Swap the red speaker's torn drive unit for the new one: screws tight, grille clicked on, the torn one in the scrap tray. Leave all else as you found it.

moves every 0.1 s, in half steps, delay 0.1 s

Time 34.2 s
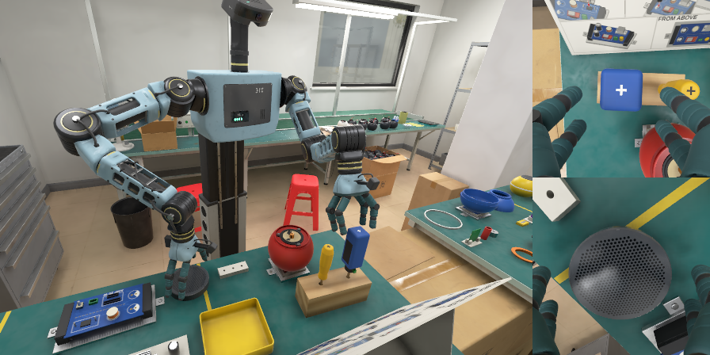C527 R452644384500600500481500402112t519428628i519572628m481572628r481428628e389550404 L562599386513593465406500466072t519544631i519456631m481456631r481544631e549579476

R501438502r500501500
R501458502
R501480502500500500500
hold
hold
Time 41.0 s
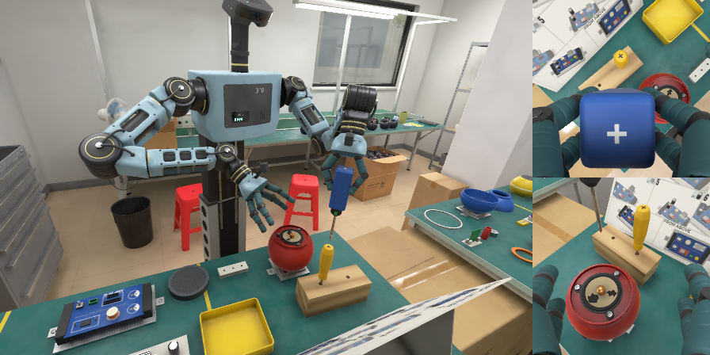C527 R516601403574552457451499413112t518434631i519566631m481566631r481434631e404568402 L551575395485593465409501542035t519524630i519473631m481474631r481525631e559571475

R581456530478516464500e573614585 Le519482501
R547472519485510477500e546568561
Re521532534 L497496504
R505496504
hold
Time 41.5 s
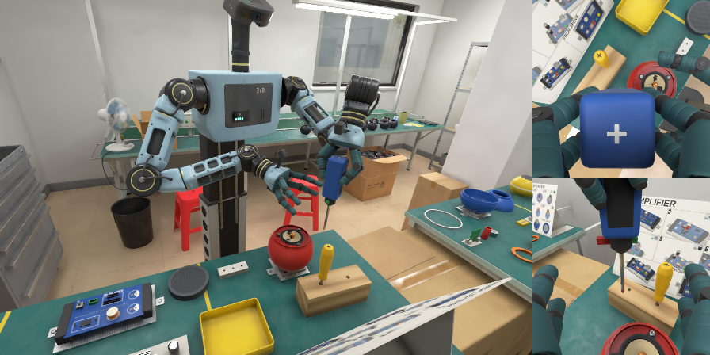C527 R533592408579527444442500418112t518434631i519566631m481566631r481434631e418590416 L548571399478593469419500558035t519524630i519473631m481474631r481525631e564567476

hold
hold
hold
Lt500468485i500550468
L498498505
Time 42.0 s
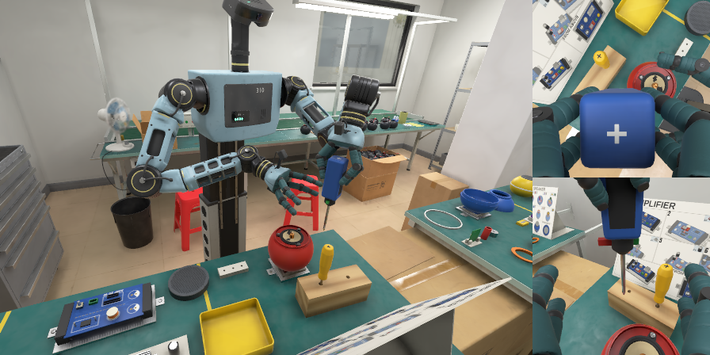C527 R533592408579526444442500418112t518434631i519566631m481566631r481434631e418590416 L548571398478593469419500558035t519524630i519473631m481474631r481525631e564567476

hold
hold
hold
R513500474e507506505
R527500446e513504499
R539502430e526500490
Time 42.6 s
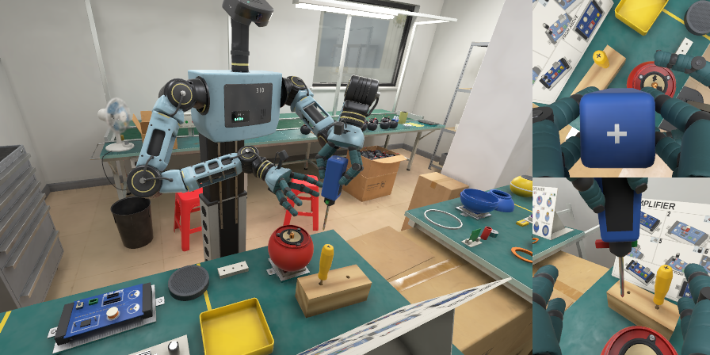C527 R535592406579526444442500418112t518434631i519566631m481566631r481434631e418590416 L548571399478593469419500558035t519524630i519473631m481474631r481525631e564567476

R540500432e530492481
R528500448
R511498462
R495500475
R488498482
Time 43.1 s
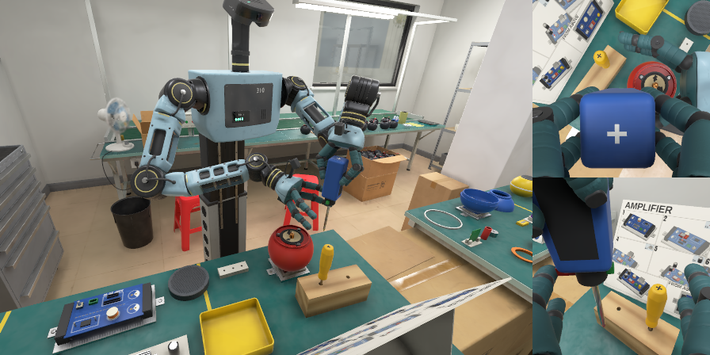C527 R541593393579526444442500418112t518433631i519566631m481566631r481434631e422590414 L548572398478593469419500558035t519524630i519473631m481474631r481525631e564567476

R489498488
Rt500504502
hold
hold
Rt500503501
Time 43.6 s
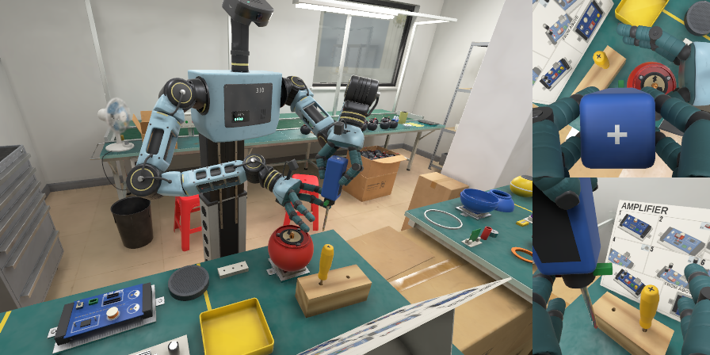C527 R540593391579526444442500418112t518432631i519566631m481566631r481434631e421588413 L548572398478593469419500558035t519524630i519473631m481474631r481525631e564568476

R498498505
R499498519t500504501
R498500538
R475512562501504502500t501503501
R448528579501510502500t500499500e466532562
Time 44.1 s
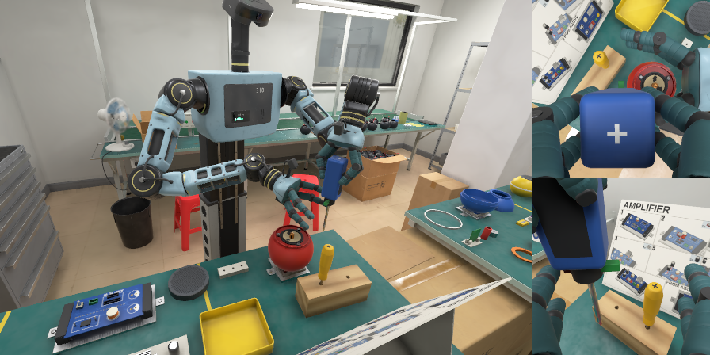C527 R539593394579526444442500418112t518436632i519566631m481566631r481434631e421589414 L548572398478593469419500558035t519524630i519473631m481474631r481525631e564568476

R428556584501520502500e455540587
R421584581502528503500t500498499e458542606
R424604577504534503500e465540625
R428610572505538504500
R438598565504534503500
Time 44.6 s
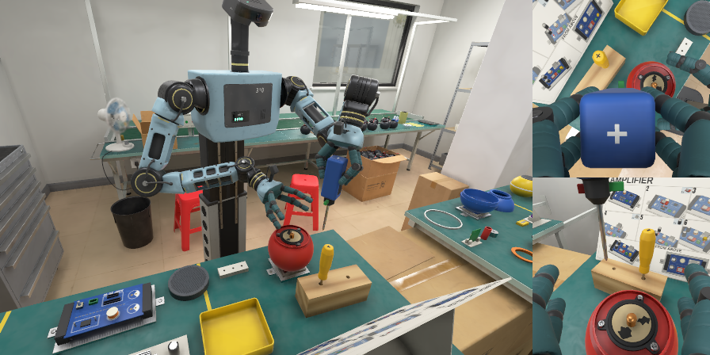C527 R524608410568529432429501429112t519434631i519566631m481566631r481434631e412597432 L548571399478593470419500558035t519524630i519473631m481474631r481525631e564567476

R450578553502526503500
R468548534501516502500
R485524518
hold
hold
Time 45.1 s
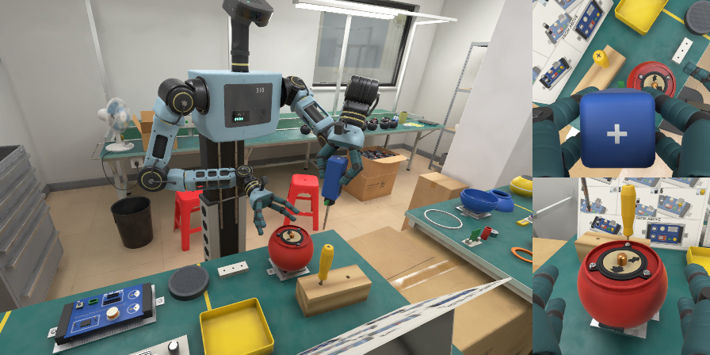C527 R516621418557531424420500441112t519434631i519566631m481566631r481434631e409599447 L548571399478593470419500558035t519524630i519473631m481474631r481525631e564567476

hold
R499498503
Rt500495498i500504498m500505498r500495498
Rt500485493i500514493m500514493r500486493 Li501550467m501549467r501453470
Rt500477486i500523486m500523486r500477486
Rt500477484i500524483m500524483r500476483
hold
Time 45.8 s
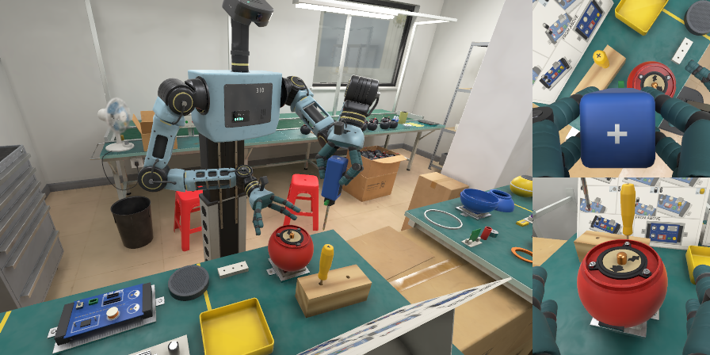C527 R516621418556531423419501441112t519421625i519577626m481577626r481423626e410599447 L548571399478593469419500558035t519524630i519473631m481474631r481525631e564567476

hold
hold
Ri500504497
R500500500t500506504i500493504m500493504r500507504
R508512489t500513508i500487508m500487508r500513508
R517524477t500513508i500487508m500487508r500513508
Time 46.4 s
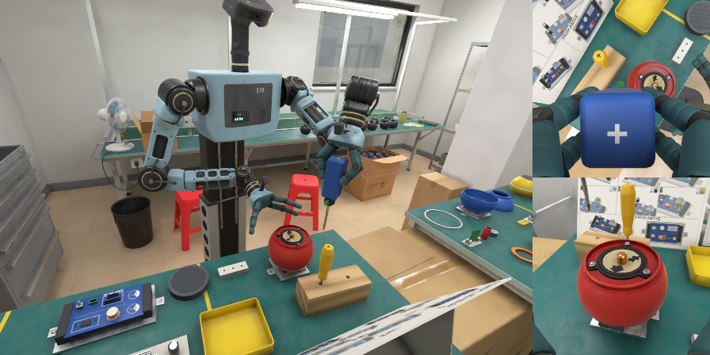C527 R516621418556531424419501441112t519411617i519590616m481588617r481412617e410600447 L548571399478593469419500558035t519524630i519473631m481474631r481525631e564567476

R524536468t500502502i500500501m500499501r500501501
R528538464t500506503i500491505m500490505r500510505e529508498
R525538463t500504503i500497502m500496503r500504503e527510512 Lt499469486i501550467m501549467r501453470
R522534469t500502501i500495503m500497502r500503502e524510523
R513524482t500501500i500496502m500499500r500501500e516506521
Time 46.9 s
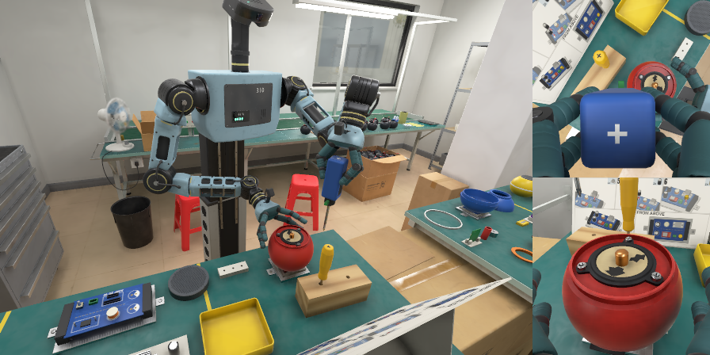C527 R522629410556531423419500441112t519422624i519578624m481577625r481423624e414601446 L548572398478593470419500558035t519524630i519473631m481474631r481525631e564567476

R505510493t500501501i500498501m500499500r500501500
hold
hold
hold
hold
hold
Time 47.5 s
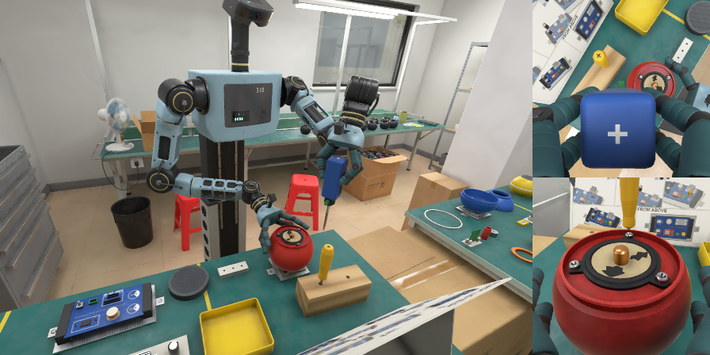C527 R523631409556531423419501441112t519423625i519576625m481576625r481424624e416602449 L548572399478593470419500558035t518524630i519473631m481474631r481525631e564567476

Rt500514506i500488506m500491506r500509506 L481502520500506500500t500471488i501547471m501546471r501456474e513502511
L463508537500514500500t500472489i501545473m501545473r501458476e526504522
Rt500513505i500489505m500490506r500510506 L443516557501522497500t500474490i501544475m501543475r501459478e538506536
Ri500491503m500502499r500498499 L431520569501526497500i501543476m501542476r501460478e545500539
Rt500513504i500489504m500484505r500515505 L434522567502526499500t499475490i501542477m501541477r501461479e541496537
Rt500525505i500471506m500466508r500533507 L443522555503522501500t499475491i501541478m501541478r501461480e533494530
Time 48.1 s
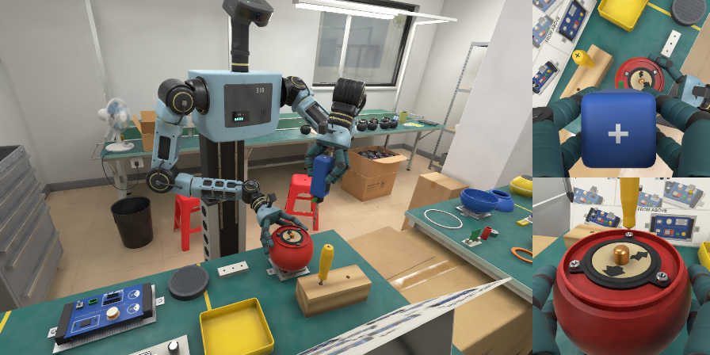C527 R523631409556531424419501441112t519434630i519568629m481573628r481428628e416602449 L540574406477593471425502566035t519524630i519473631m481474631r481525631e569568481

Rt500535504i500455505m500450507r500549506 L463522537503516501500t500476491i501541478m501540478r501462480e523496521
Rr500547506 L479524521i501541479m501540479r501462481e516498516
Ri500455504m500451506 L490518510i501541478m501540478r501462481e510500510
Ri500454504m500450506r500545505 Lt500476492i501540479m501540479r501462482
L497500502i501540479m501540479r501463481
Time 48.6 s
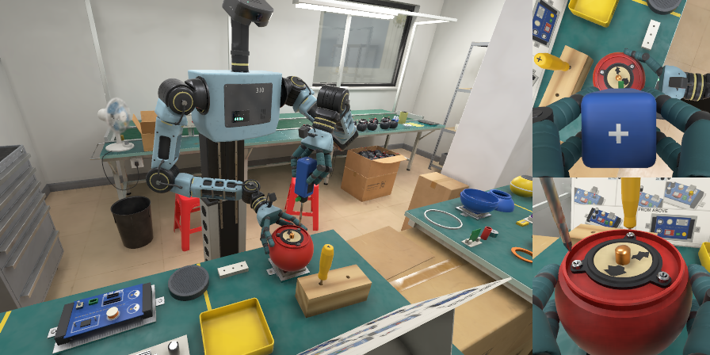C527 R523631409557531424420500440112t520438631i519567630m481571628r481432629e416602449 L532579414475593475432501574035t519525630i519473631m481474631r481525631e574568486

Li501540479m501540479r501462481
Li501540479m501539479r501462481
Li501540479m501539479r501462481
Li501540479m501539479r501462481
L497498499i501540479m501539479r501462481
Li501540479m501539479r501462481
L499498498i501540479m501539479r501462481
Li501540479m501539479r501462481
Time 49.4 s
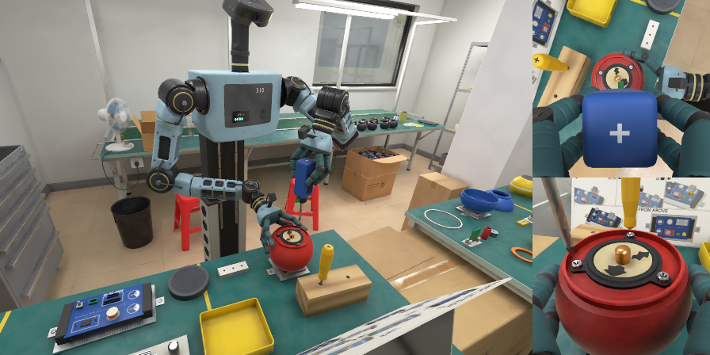C527 R523631409557531424420500440112t520438631i519567630m481571628r481432629e416602449 L532580413474593475433501574035t519525631i519474631m481474631r481525631e575568486

Li501540479m501539479r501462481
Li501540479m501539479r501462481
Li501540479m501539479r501462481
L498500501i501540479m501539479r501462481
Ri501454504m501449506r501544505 L497506499i501540479m501539479r502462481e505496504
L497510499i501540479m501539479r502462481e510492506
L498512501i501540479m501539479r502462481e514490508
L499512503i501540479m501539479r502462481e511494508
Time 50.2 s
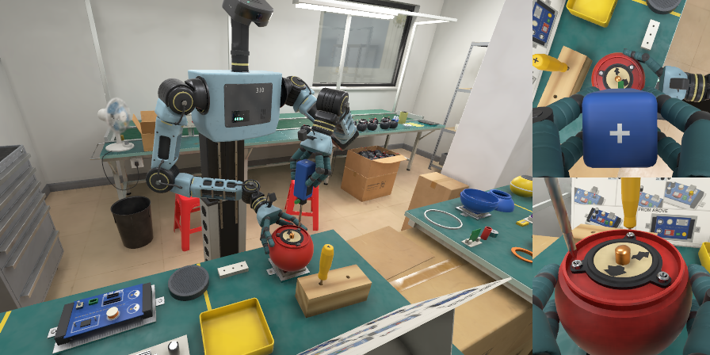C527 R523631409557531424420500440112t520438631i519567630m481571628r481432629e416602449 L532581413474593475433501574035t519525631i519474631m481474631r481525631e575567486

L499510503i501540479m501539479r502462481e506498506
L498510501i501540479m501539479r502462481
L498514501i501540479m501539479r502462481
R499500498500502500500 Li501540479m502539479r502462481
Rt498531503i501454504m501448505r501544505 L498514501i502539479m502539480r502462481
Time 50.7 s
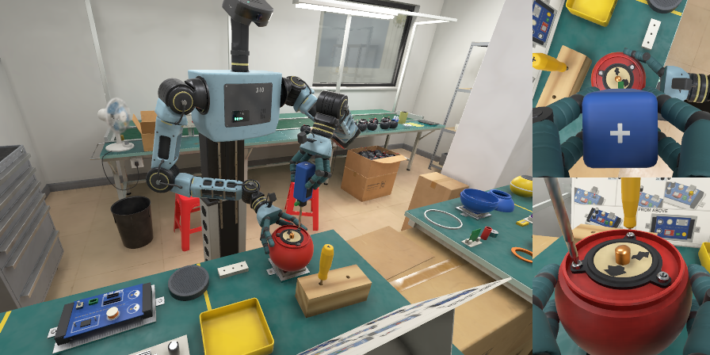C527 R523631409557531424420500440112t520438631i519567630m481571628r481432629e416602449 L532583413474593475433501574035t519525631i519474630m481475631r481526631e576567488

Ri501454504m501448505r501543505 Li502539480m502538480r502462481
Ri501454504m501448505r501543505 Li502539480m502538480r502462481
Ri501454504m501449506r501543506 Li502539480m502538480r502462481
Rt499532504i501454504m501450506r501543506 Lt500474489i500538482m500538481
Ri501455504m501449506r501543506
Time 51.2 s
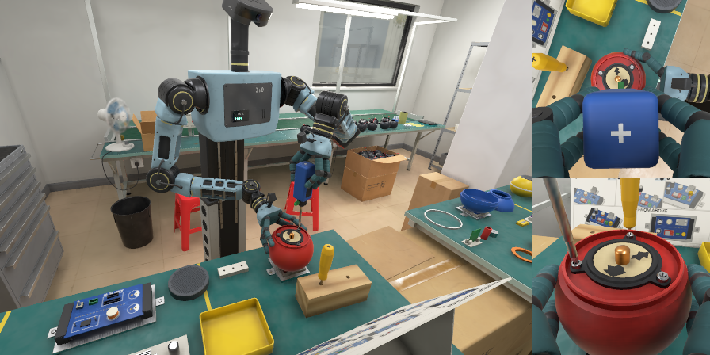C527 R523631409557531424420500441112t519437631i519566630m481571628r481432629e416602449 L532583413474593475433502574035t519525631i519474630m481475630r481526631e577567488

Ri501455504m501448505r501543505
Ri501455504m501448505r501543505
Ri501455504m501449505r501543505
Ri501455505m501449506r501543506
Ri501455505m501449506r501543506
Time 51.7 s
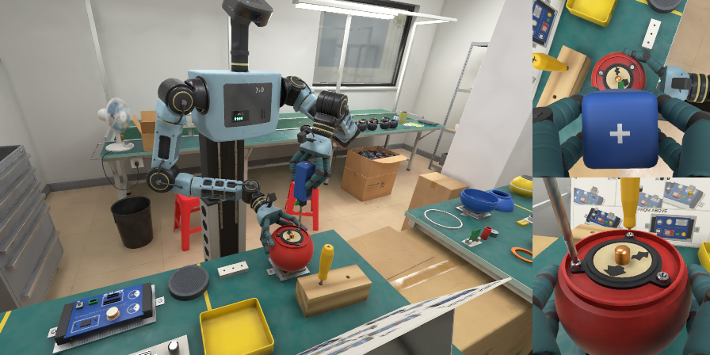C527 R523631409557531423420500441112t519437631i519566630m481571628r481432629e416602449 L532582413474593474433502574035t519525630i519474630m481475630r481526631e577567488

Ri501455504m501448506r501543506
Ri501455504m501448506r501543506
Ri501455504m501448506r501543506
Ri502455504m501448506r501543506
Ri502455504m501449506r502543506
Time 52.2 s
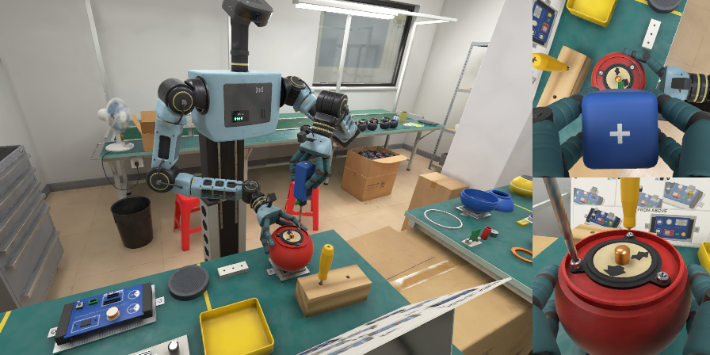C527 R523631409556531423419500441112t519437631i519566630m481571628r481431629e416602449 L532582413474593474433502574035t519525630i519474630m481475630r481526631e577566488

Ri502455504m502449506r502543506
Ri502455504m502448506r502543506
Ri502455504m502448506r502543506
Ri502455504m502448506r502543506
Ri502455504m502448506r502543506
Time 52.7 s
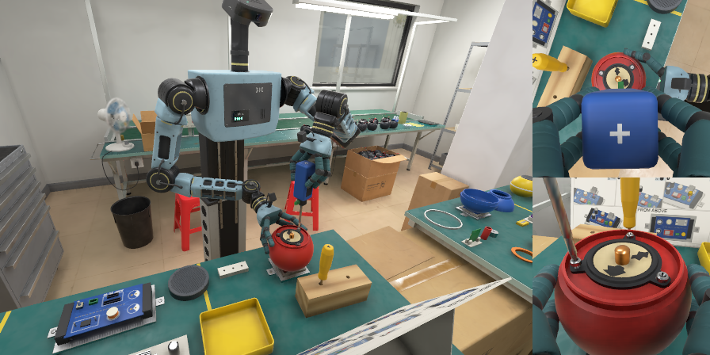C527 R523631409556531423419500441112t519437631i519566630m481571628r481431629e416602449 L532582413474593474433502574035t519525630i519474630m481475630r481526631e577566488

Ri502455504m502448506r502543506
Ri502455504m502448506r502543506
Ri502455504m502448506r502543506
Ri502455504m502449506r502543506
Ri502455504m502448506r502543506
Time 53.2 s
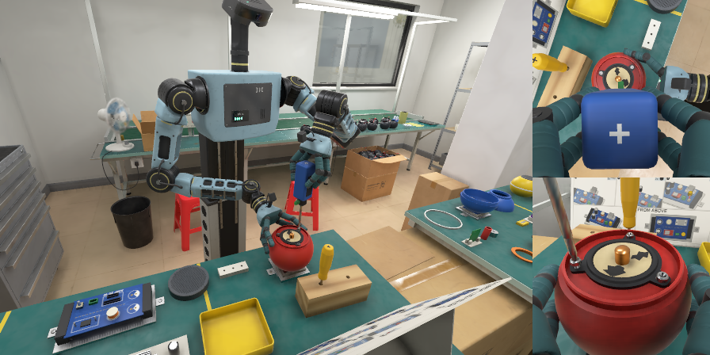C527 R523631409556531423419500441112t519437631i519566630m481571628r481431629e416602449 L532582413474593474433502574035t519525630i519474630m481475630r481526630e577566488

Ri502455504m502448506r502543506
Ri502455504m502448506r502543506
Ri502455504m502448506r502543506
Ri502455504m502448506r502543506
Rt498532504i502455504m502448506r502543506 L499514498
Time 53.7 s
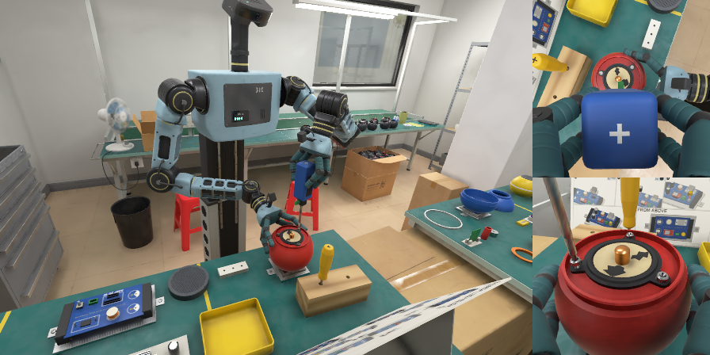C527 R523631409556531423419500441112t519437631i519566630m481571628r481431629e416602449 L532582413474593474433502574035t519525630i519474630m481475630r481526630e577566488

Ri502455504m502448506r502542506 L499506498
Ri502455504m502448506r502542506 L499500498
Ri502455504m502448506r502542506 L497494499
Ri502455504m502448506r502542506 L498490501
Ri502455504m502448506r502542506 L498484501
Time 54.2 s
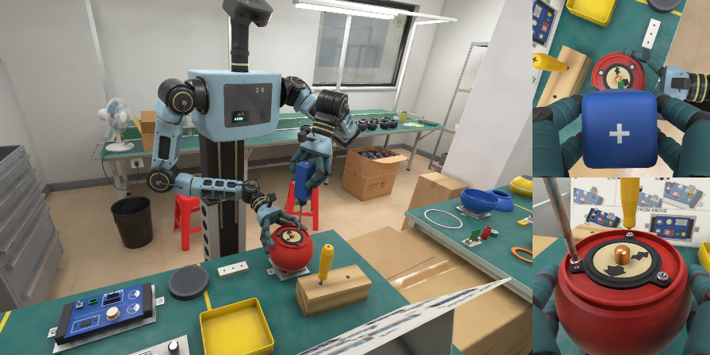C527 R523631409556531423419500441112t519437631i519566630m481571628r481431629e416602449 L532582413474593475433501574035t519525630i519473630m481475630r481526631e576566487

Ri502455504m502448506r502542506 L496480497
Ri502455504m502448506r502542506 L497478490
Ri502455504m502448506r502542506 L494484469
Ri502455504m502448506r502542506 L492490445
Ri502455504m502448506r502542506 L491494427
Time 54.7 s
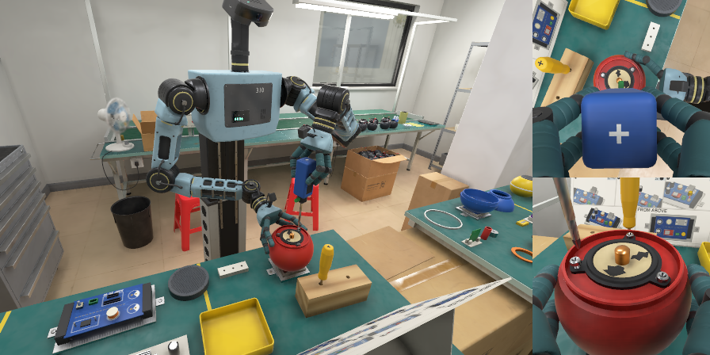C527 R523631409556531423419500441112t519437631i519566630m481571628r481431629e416602449 L532578411474593475433501574035t519525630i519473630m481474631r481526631e576564484

Ri502455504m502448506r502542506 L490498421
Ri502455504m502448505r502542505 L492502436
Ri502455504m502447505r502542506 L493510458
Ri502455504m502447505r502542506 L496510481
Ri502456504m502447505r502542506 L499506494
